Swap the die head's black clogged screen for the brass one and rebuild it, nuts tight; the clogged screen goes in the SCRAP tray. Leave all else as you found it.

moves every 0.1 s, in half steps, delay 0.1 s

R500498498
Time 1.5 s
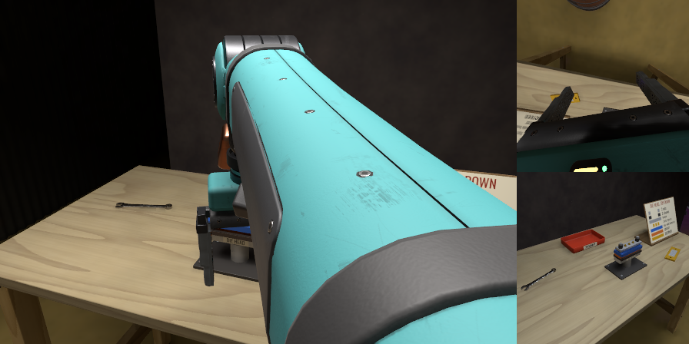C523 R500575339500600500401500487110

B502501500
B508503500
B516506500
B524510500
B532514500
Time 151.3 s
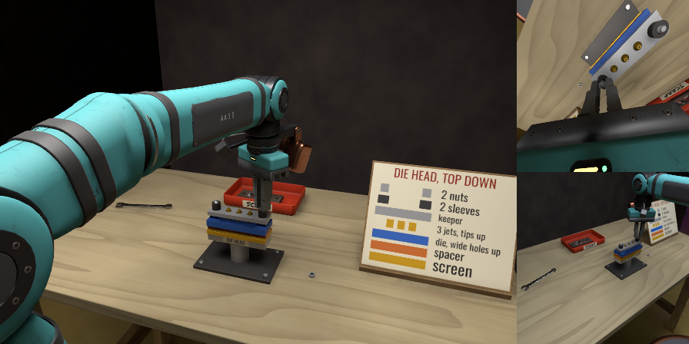C523 R502595423500600499456501590012

R497498497498648499500
R497498495498648500500
R498498496498646500500
R497498497500640500500
R496498497500604500500
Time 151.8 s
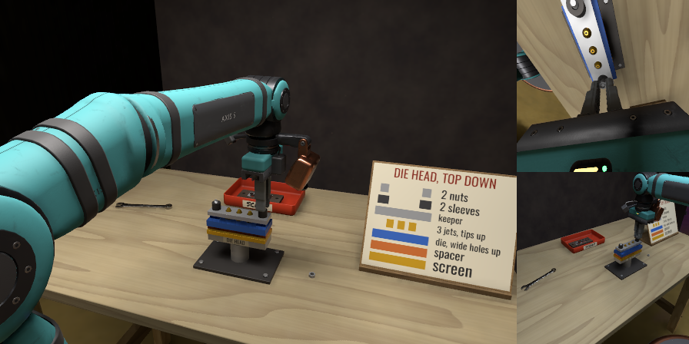C523 R502595423499600499556501583012

R497498497498560501500
hold
hold
hold
hold
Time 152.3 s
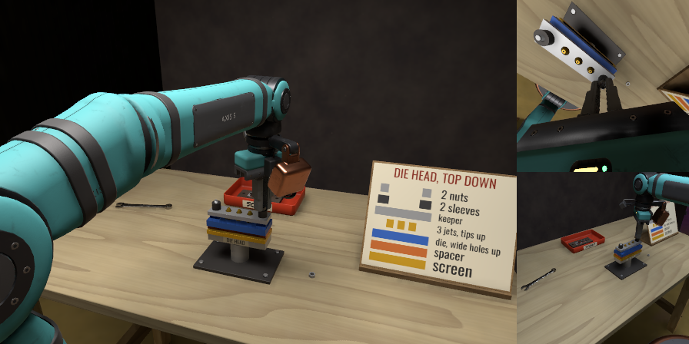C523 R502595423499600500582501557012

R497498498500498500510
hold
hold
R500498497
R500498497499478502500
R500498497499436502500
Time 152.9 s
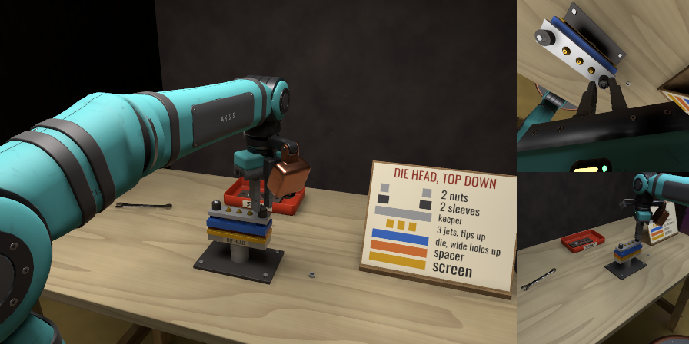C523 R501595423499600499582501558022

R500498497500392500500
R500498497500366500500
R499498496500356500500
R499498498500354500500
R499498498501352502500
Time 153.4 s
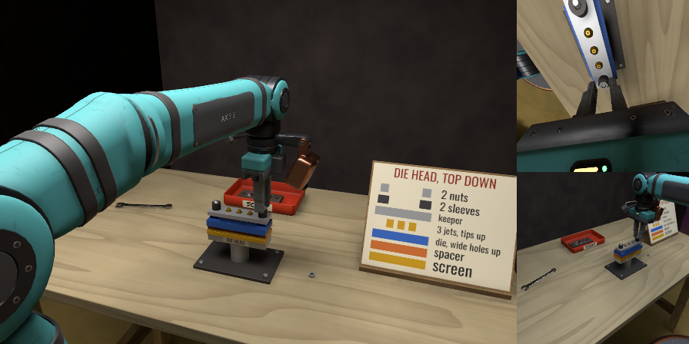C523 R501595423499600498517502599022

R500498498500352502500
R501498496500354500500
R501498498502354501500
R499498497502354501500
R500498497501354501500
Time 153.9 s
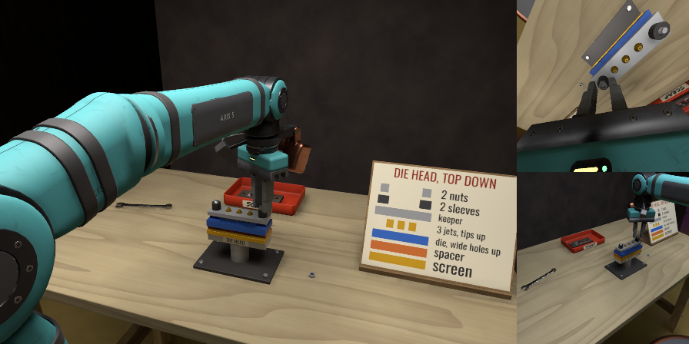C523 R502595423501600498423502564022

R499498498500354500500
R499498498500356500500
R500498500500358500500
R500498500500360500500
R500498498502360500500
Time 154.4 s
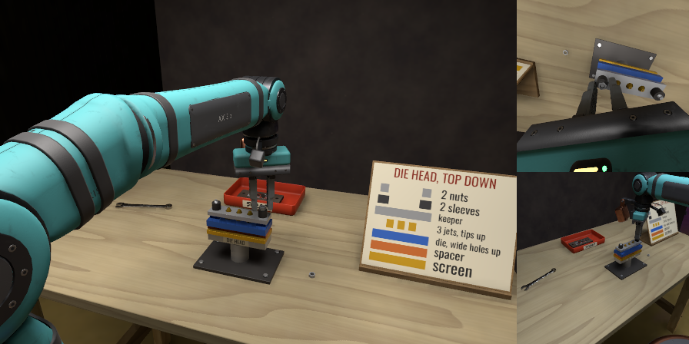C523 R502596423502600500406502466022

R499498497502360501500
R500496497500360500500
R499496499500360500500
R499496498500368500500
R499498498500406500500
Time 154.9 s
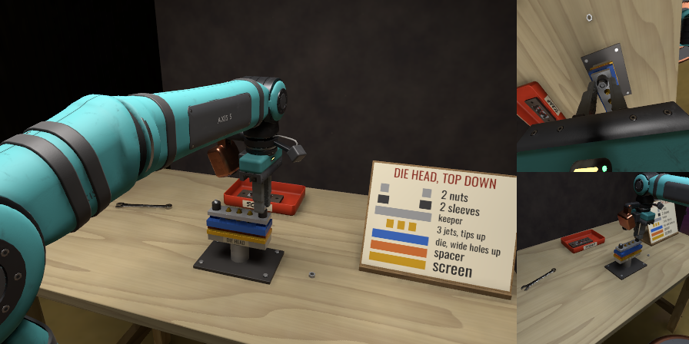C523 R502595423501600502477502403022

R500498498500448500500
hold
hold
hold
hold
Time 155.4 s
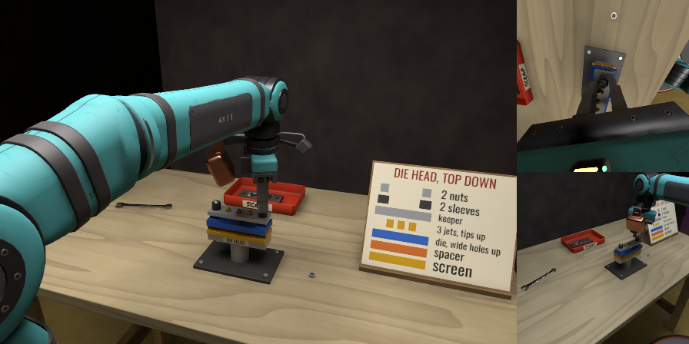C523 R502595423501600502509502400022

R498498498500500500478
hold
hold
hold
R498498498500524500500
R498498498500566500500
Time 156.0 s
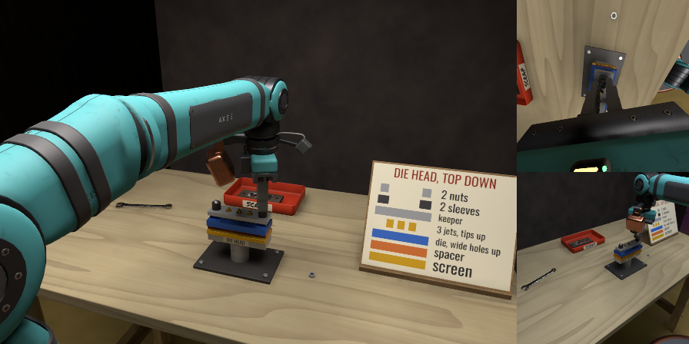C523 R502595423501600502508502400012

R500498498500608500500
R500498498500630500500
R499498496500638500500
R498498496500638500500
R499498496500640500500
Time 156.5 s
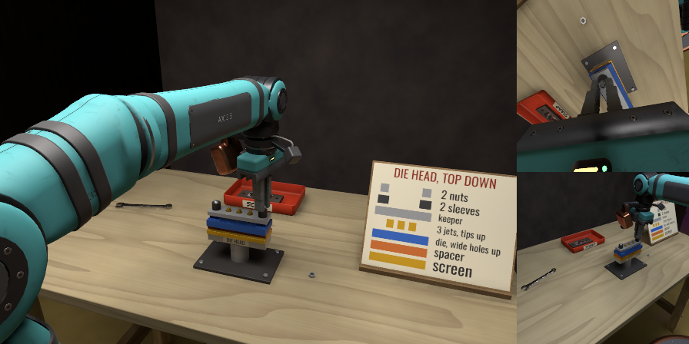C523 R502595423502600501430502429012

R499498496500642500500
R499498494500644500500
R500498496500646500500
R499498496500646500500
R498498496500646500500
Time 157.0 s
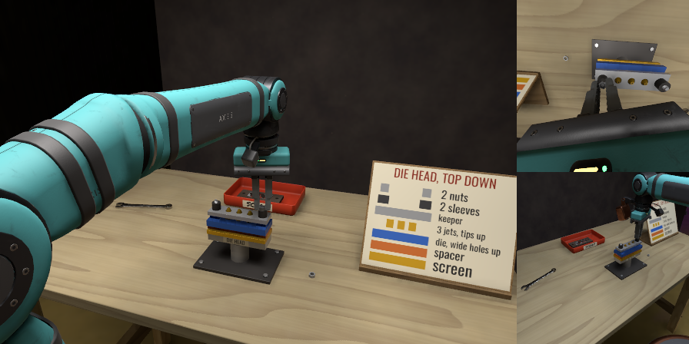C523 R502595423501600499403501523012

R499498494500646500500
R497498495500646500500
R496498495500646500500
R497498495500646500500
R497498496498646499500
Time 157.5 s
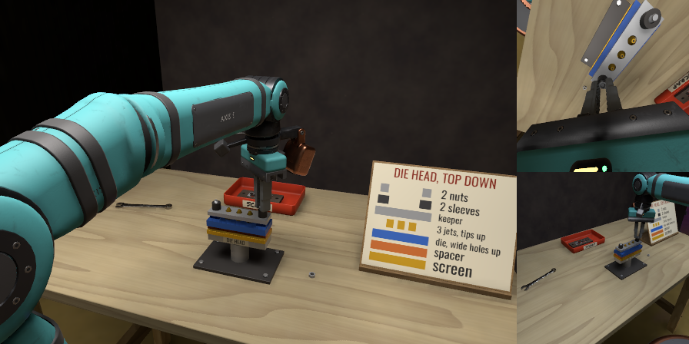C523 R502596423500600499471501596012

R497498495498646501500
R496498496498648502500
R498500496498650500500
R499500496498636501500
R500500496498594501500
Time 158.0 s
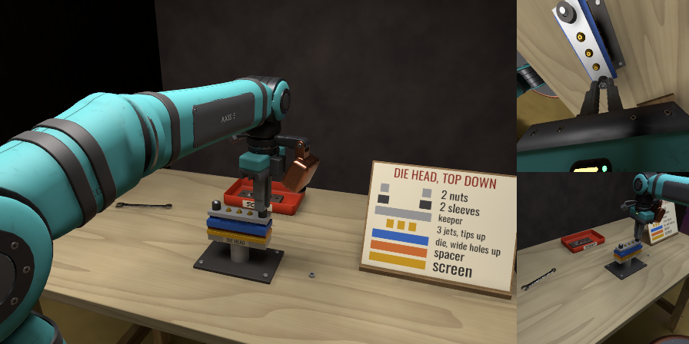C523 R502596423499600500566501575014

R499498496499548501500
hold
hold
hold
R498498496500500500510
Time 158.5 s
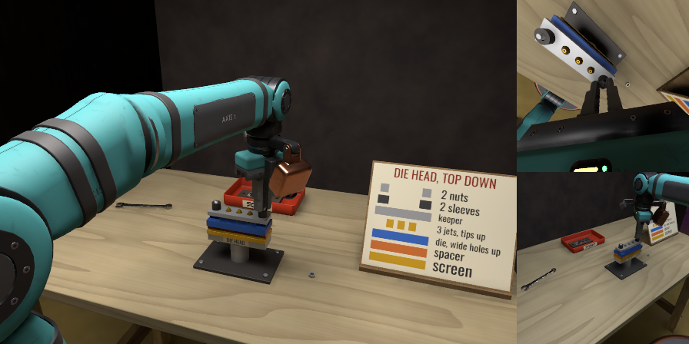C523 R502596423498600500581502559013

hold
hold
R498500499
hold
hold
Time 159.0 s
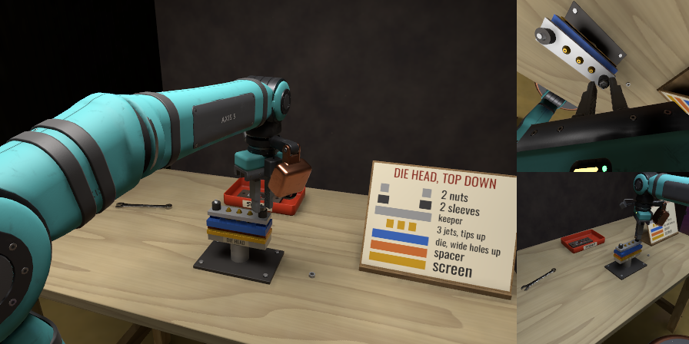C523 R501596423498600500581502559023

hold
R501480496500492500503
R506464495500478500500
R520460490500452500500
R534470486500426500500
R543488482500404500500
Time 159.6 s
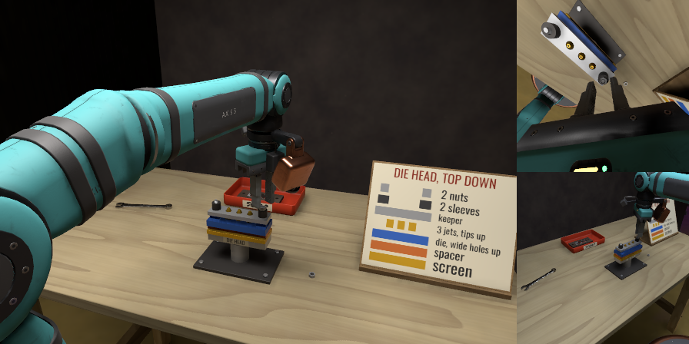C523 R503591422498600499571502571026

R547500480500394500500
R544510480500388500500
R542514481500386500500
R539518483500386500500
R537520484502386500500
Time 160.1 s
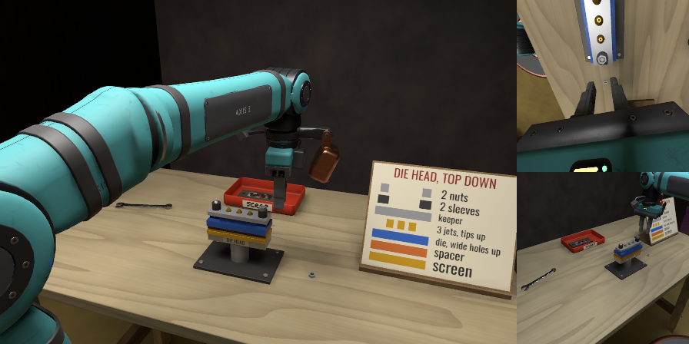C523 R512592419499600498502502600026

R537524484502388498500
R536528486502388498500
R534532486501386498500
R534538486500388500500
R538554483500398500500
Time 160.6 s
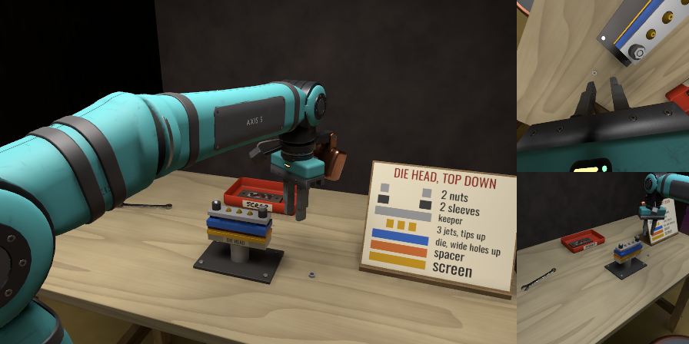C523 R520598416501600499429501571026

R541572484500416500500
R540594485500444500500
R534610487
R524606489
R512588492
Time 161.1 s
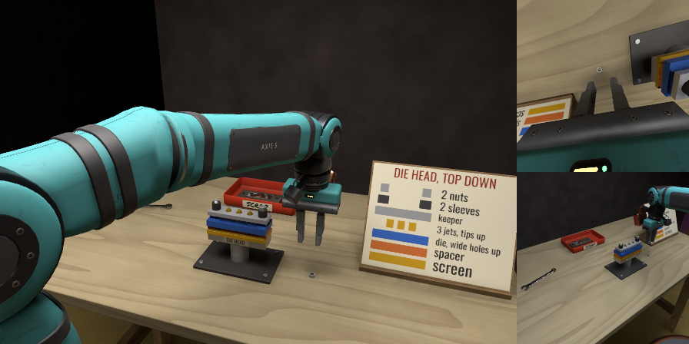C523 R528616413501600499405501530026

R505552494
R499524496
hold
hold
hold
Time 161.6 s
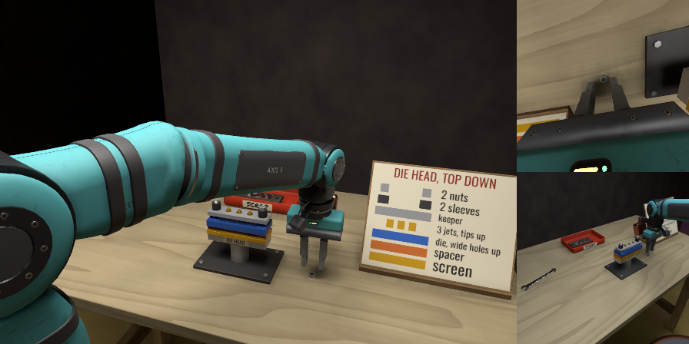C523 R529625413501600499405501530026

R500514500
R500530500500498500500
R500538500
R499534498
hold
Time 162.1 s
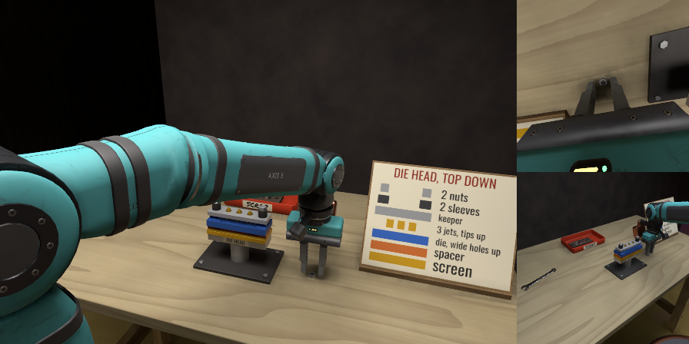C523 R529630413501600499404501530026

hold
R499500498
hold
hold
R497498499502500499474
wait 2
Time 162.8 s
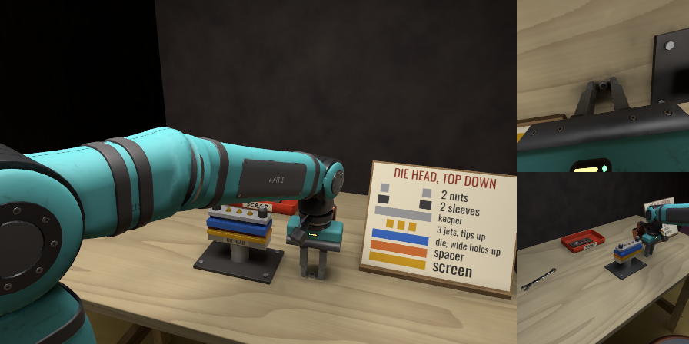C523 R529632413501600499404501529013

hold
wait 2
R499474498500490500500
R497448499500478500500
R492414500500452500500
R486392502500426500500
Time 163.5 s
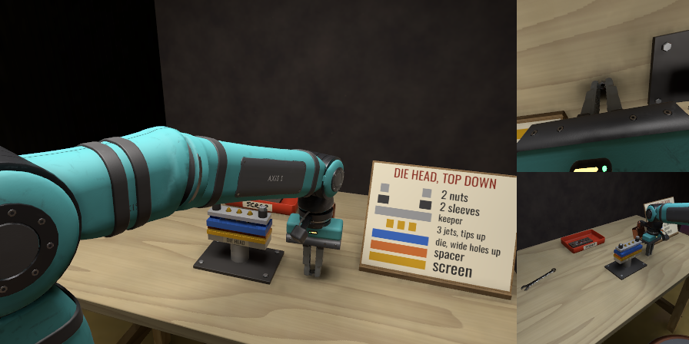C523 R529627413501600499403501523012

R477384507500406500500
R467384509500394500500
R457394513500392500500
R449404516500390500500
R443414518500390500500
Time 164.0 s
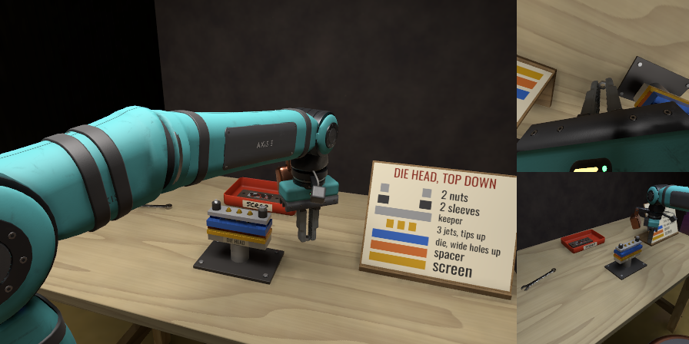C523 R523605415502600500410502456012

R437424521500388500500
R430432522499388502500
R425440523498388501500
R419448525498390501500
R414456527501390502500
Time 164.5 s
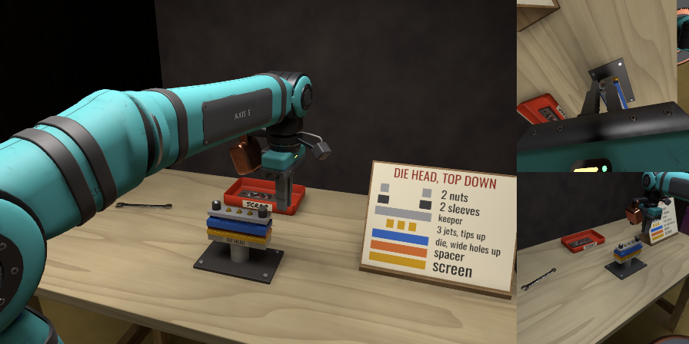C523 R510590420502600501469501405012

R406466529500390502500
R402474532500390502500
R395488534500388502500
R391500536500390502500
R396518532501400503500
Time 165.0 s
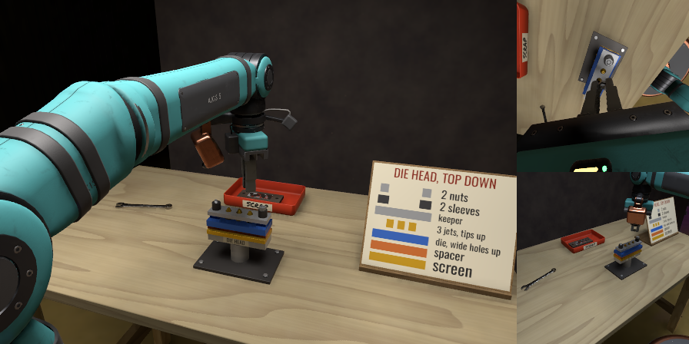C523 R490585427500600501546501411012

R409534528502416501500
R440542518502442501500
R467540509500466500500
R488526501
hold
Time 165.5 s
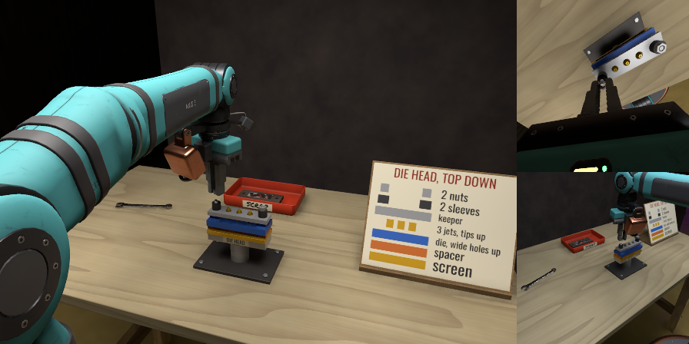C523 R476592432499600501582501443012

hold
hold
R502502499
R502504499
R502508499
R499508498
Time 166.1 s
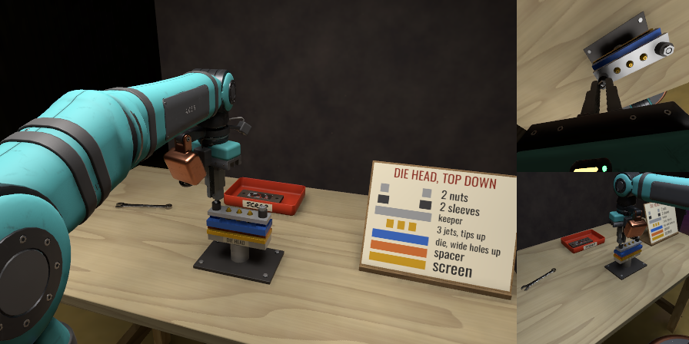C523 R476593432499600501583501444012

R499508498
R499506498
R501504497
hold
hold
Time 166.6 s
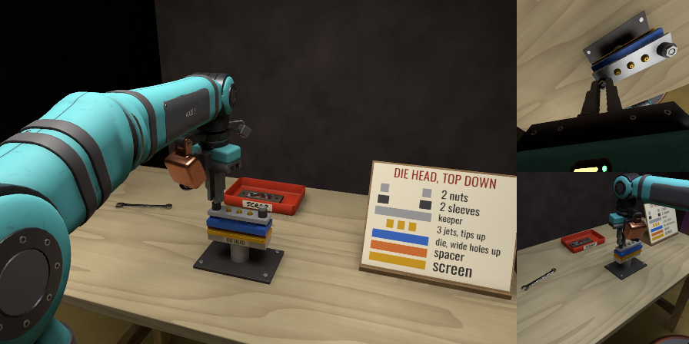C523 R476595431499600501583501444012

R500500500501542502500
R500500500500586500500
R500500500500622500500
R500500500500634500500
R500500500503638500500
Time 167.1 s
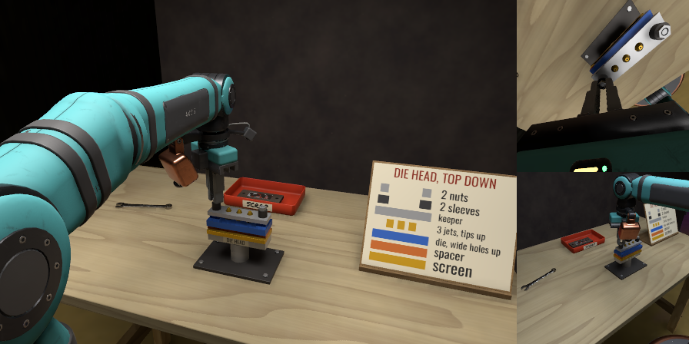C523 R476595431500600501549501413012

R500500500503638499500
R500500500502638498500
R500500500502638500500
R500500500502638500500
R502500499502638499500
